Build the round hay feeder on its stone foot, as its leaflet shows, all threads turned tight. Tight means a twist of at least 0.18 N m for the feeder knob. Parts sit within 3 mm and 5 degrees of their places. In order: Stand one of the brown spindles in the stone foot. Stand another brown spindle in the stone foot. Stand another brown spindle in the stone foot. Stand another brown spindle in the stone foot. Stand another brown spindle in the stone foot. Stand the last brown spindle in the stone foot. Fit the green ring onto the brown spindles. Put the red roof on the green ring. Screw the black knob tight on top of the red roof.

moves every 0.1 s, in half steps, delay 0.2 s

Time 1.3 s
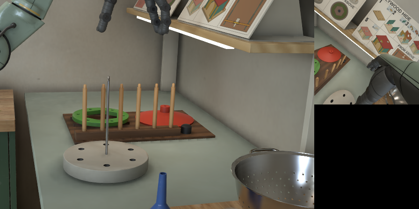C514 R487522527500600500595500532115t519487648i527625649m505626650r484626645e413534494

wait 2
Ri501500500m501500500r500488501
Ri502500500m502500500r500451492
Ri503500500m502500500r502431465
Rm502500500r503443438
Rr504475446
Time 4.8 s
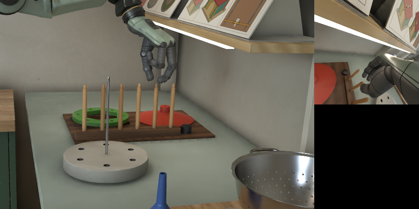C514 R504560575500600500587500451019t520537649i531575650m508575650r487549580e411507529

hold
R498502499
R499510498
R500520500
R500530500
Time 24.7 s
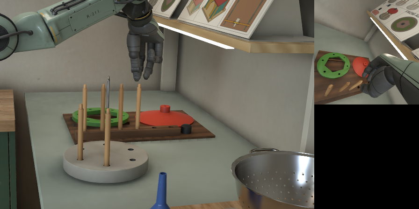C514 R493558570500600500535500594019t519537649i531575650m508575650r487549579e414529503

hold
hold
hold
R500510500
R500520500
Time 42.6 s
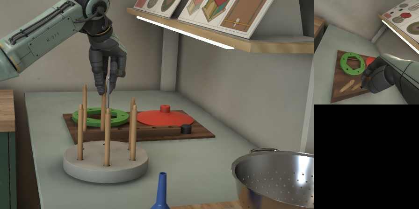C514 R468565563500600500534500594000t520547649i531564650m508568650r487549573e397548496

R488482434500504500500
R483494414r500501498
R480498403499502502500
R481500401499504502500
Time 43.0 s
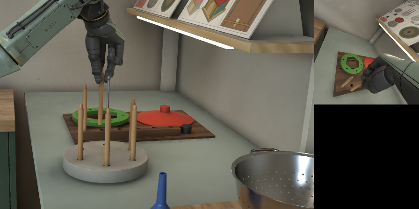C514 R466558553501600500536499593000t520547649i531564650m508568650r487550571e396550491

R481502401
R482504410498504501500
R484506425
R491512452
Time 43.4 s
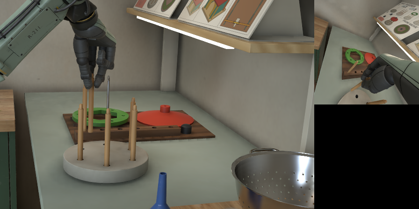C514 R462558531501600501538499592000t520547649i531564650m508568650r487550569e391556480

R496520478
R498516493
hold
hold
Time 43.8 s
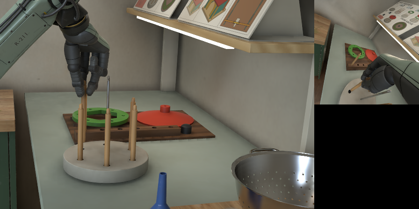C514 R460560522500600500539500592000t520547649i531564650m508568650r487550569e388558477

hold
hold
R500506500
R498512499
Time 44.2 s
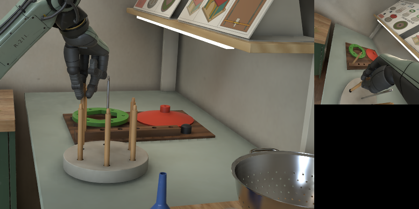C514 R460561522500600500539500592000t520547649i531564650m508568650r487550569e388558477

R498516499
R501516498
R501518498
R499520498
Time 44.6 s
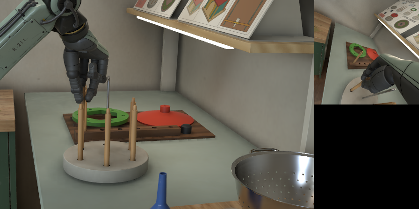C514 R460564522500600500539500592000t520547649i531564650m508568650r487550569e387559476

R497520495
R499516496
R499510498
hold
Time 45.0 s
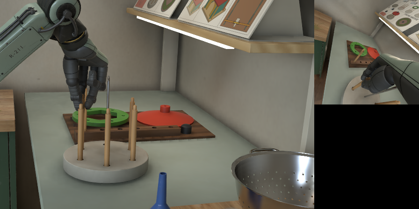C514 R460568521500600500539500592000t520547649i531564650m508568650r487550569e384560476

hold
hold
hold
hold
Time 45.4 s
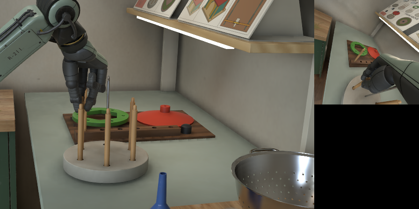C514 R460568521500600500539500592001t520546649i531564650m508569650r487550569e384560476

Rt500503499i500499499m500498499
Rt500499500i500501500m500501500
hold
Rt500499500i500501500m500501500
Rt500499500i500501500m500501500
Rt500498500i500503500m500502500
Rt500495500i500507500m500506500r500499502
Ri500508500r500499505
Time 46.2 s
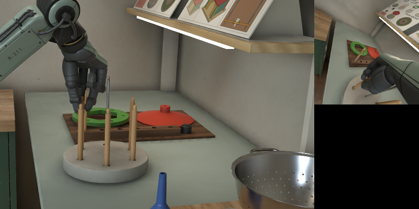C514 R460569521500600500539500592005t519544649i531566650m508571650r487550569e384560476

Ri500504500m500502500r500499507
Rt500500499m500498500r500499507
R500490500t500497500i500502500m500501500
R500476500t500497500m500501500r500500503
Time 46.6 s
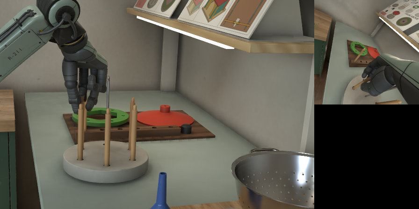C514 R460569521500600500539500592014t519540649i531572650m508574650r487549577e384560476

R501458502500502500500
R500442506r500500501
R497452526500504500500
R496474551500510500500
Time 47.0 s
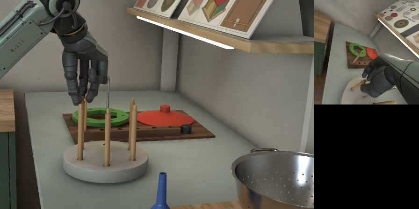C514 R460560522500600500540500592018t519537649i531575650m508575650r487549580e388558477

R493492575500514500500
R492498591500516500500
R491502597500520500500
R491502597500520500500
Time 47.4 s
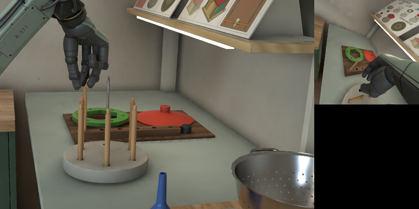C514 R458557537500600500548500587018t519537649i531575650m508575650r487549580e389556485

R491502587502518499500
R493502575502514499500
R496510551501510498500
R497518526
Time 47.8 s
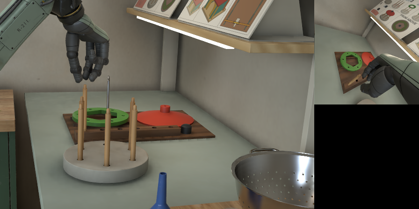C514 R457557556500600500560501580018t519537649i531575650m508575650r487549580e387555494

R498516508
R500506500
hold
hold
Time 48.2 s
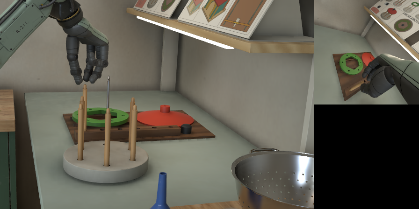C514 R456560560500600500561500579018t519537649i531575650m508575650r487549580e385555495

hold
R500510500
R500522500
R501532498
R501538498t500503500i500498500m500497500
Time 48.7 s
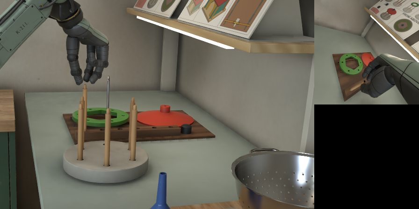C514 R456561560500600500561500579018t519537649i531575650m508575650r487549580e384556495

R500534500t500506500i500495500m500494500
R500522500i500494500
R500512500t500505500i500494500m500494500
R500504500t500505500i500494500m500494500
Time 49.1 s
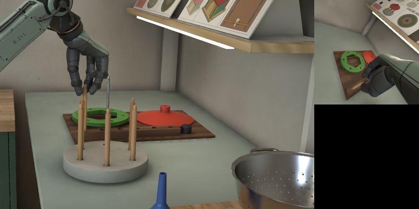C514 R457569560500600500561500579011t519541649i531571650m508571650r487549580e381558493

Rt500505500i499494500m500494500
Rt500502499i499498499m500499499
Rt500506498i499498499m500498498r500500498
Rt501507497i499498498r500500496
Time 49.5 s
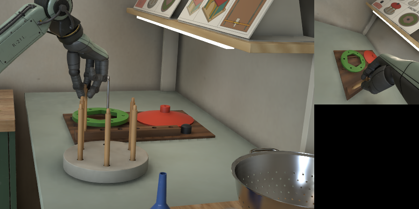C514 R457570560500600500561500579002t519544650i531566651m508566651r487549580e381558492

R500498500t501508498i499496499m500496499
R500484500t500507498m500496498r500500496
R500468500t500506498r500500497
R504452495r500500497
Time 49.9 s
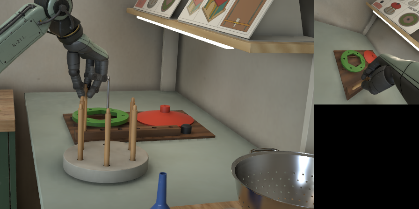C514 R456569559500600500561500579001t520546649i531566650m508566650r487549576e382558493

R508446486r500501497
R525462464
R541484439r500501498
R552494421
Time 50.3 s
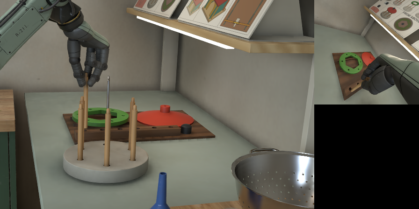C514 R458559557501600500561500579001t520545649i531566650m508566650r487549572e387555494

R555498416r500501498
R552500421
R544502434500502500500
R527510458
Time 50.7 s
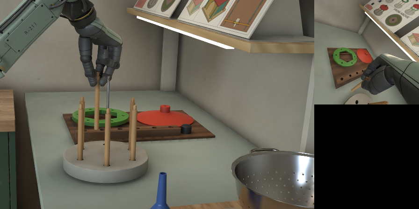C514 R469558540500600500561500579001t520545649i531566650m508566650r487550570e393553486

R512518481
R504514495
hold
hold
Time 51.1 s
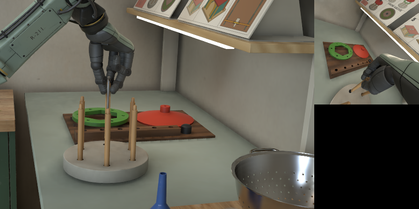C514 R474561532500600500562500579001t520545649i531566650m508566650r487551569e393554483

R500500500
hold
hold
R497506503
R494512505
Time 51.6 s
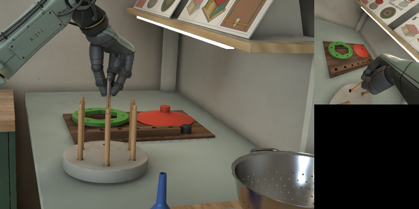C514 R474561532500600500562500578001t520545649i531566650m508566650r487551569e393554483

R497514503
R498516501
R499518498
R501520496
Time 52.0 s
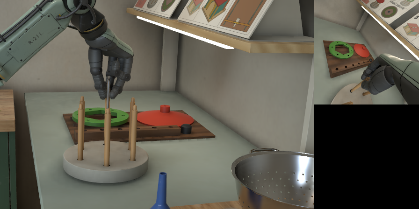C514 R473564533500600500562500578001t520545649i531566650m508566650r487551569e392555483

R502520494
R500518492
R500512494
R501504498
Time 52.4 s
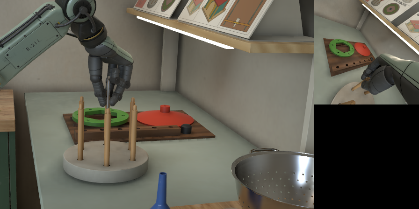C514 R474568532500600500562500579001t520545649i531566650m508566650r487551569e390556482

hold
hold
Rt499503499i500498499m500499499
Rt500499500i500499500m500499500
Ri500501500m500501500
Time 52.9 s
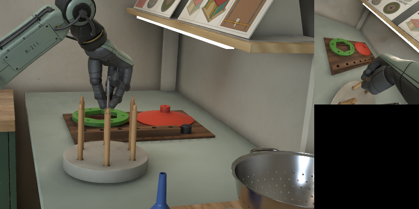C514 R474569532500600500562500578001t520545649i531566650m508566650r487551569e389556482

hold
Rt500499500i500502500m500502500
hold
Rt500495500i500506500m500506500r500500501
